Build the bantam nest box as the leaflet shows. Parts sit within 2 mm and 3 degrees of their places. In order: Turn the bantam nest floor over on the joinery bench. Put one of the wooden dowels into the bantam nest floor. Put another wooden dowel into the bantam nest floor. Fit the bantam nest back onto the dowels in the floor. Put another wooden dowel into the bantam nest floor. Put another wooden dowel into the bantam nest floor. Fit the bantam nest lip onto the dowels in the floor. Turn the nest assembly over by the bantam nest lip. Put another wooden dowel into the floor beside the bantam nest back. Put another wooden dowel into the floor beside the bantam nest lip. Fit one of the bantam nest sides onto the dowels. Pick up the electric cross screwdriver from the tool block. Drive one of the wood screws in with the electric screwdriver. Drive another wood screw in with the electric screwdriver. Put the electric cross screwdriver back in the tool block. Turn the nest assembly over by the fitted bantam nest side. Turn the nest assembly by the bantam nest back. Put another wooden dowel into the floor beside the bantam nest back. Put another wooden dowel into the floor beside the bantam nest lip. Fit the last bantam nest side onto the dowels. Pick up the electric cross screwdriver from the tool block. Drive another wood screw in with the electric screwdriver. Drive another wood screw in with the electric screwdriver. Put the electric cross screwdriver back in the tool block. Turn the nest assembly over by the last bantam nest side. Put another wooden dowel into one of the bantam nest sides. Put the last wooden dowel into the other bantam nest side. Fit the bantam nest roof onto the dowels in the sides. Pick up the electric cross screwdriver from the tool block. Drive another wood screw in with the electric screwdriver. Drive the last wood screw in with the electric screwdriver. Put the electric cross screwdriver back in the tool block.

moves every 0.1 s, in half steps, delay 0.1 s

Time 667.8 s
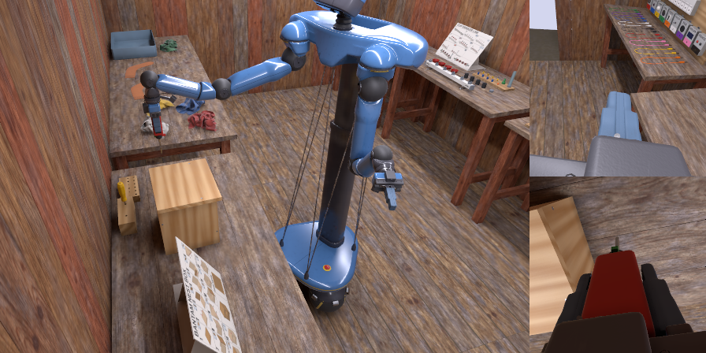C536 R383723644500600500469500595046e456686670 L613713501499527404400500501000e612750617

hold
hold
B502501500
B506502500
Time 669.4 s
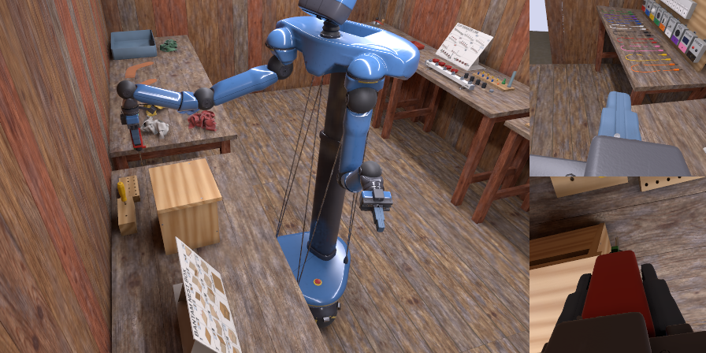C536 R365723614500600500469500595046e437685640 L595713471499527404400500501000e594750588

B534509501
B533508500
B531507500
B529507500
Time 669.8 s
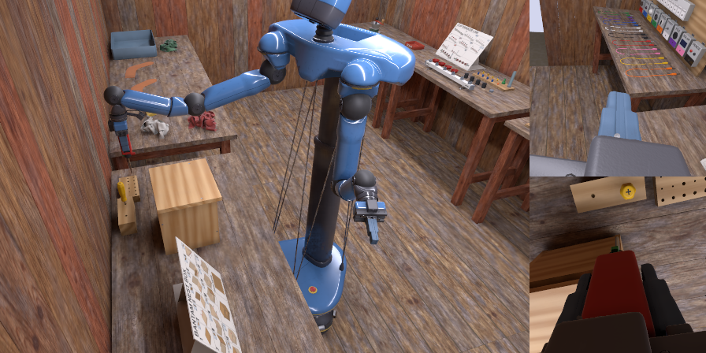C536 R357723600500600500468500595046e429685627 L587714458499527404400500501000e586750575

B526507500
B523506500
B520505501
B517504501
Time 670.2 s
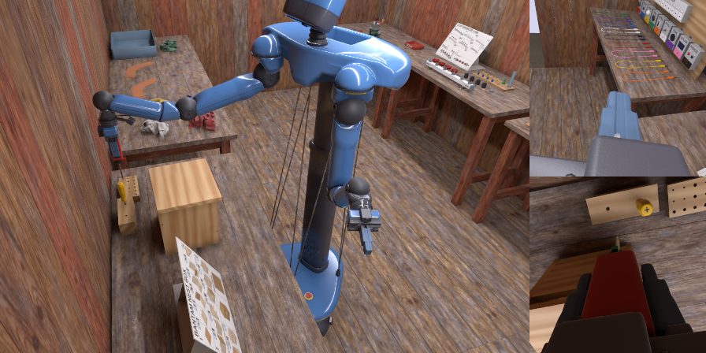C536 R351723592500600500468500595046e425685620 L582714450500527404400500500000e581750568

B513503500
B508502500
B504501500
hold
